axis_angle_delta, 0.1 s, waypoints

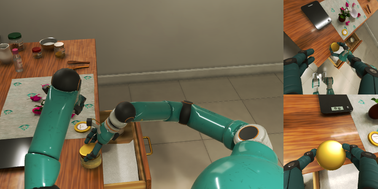R 628 11 187, 53 30 -79, 59 -80 9, 66, tips 0 -43 146, 12 37 147, -12 43 147. L 568 129 424, 41 -28 -87, 1 -95 31, 86, tips 0 52 145, 12 -51 147, -12 -51 147. Camera -169 711 1118, 51 -66 -55, -79 -61 -1

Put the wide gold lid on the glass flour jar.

right position: 0.0 0.0 -0.3; rotation: 0.13 0.81 -0.57 0.3; gripper: 5.1; thumb: 0.0 0.4 0.0; index: 0.0 0.0 0.0; middle: 0.0 -0.6 0.0
left position: 0.1 0.0 -0.1; rotation: -0.08 -0.28 -0.96 0.6; gripper: 8.6; thumb: 0.0 0.0 0.1; index: 0.0 0.0 0.0; middle: 0.0 0.0 0.0
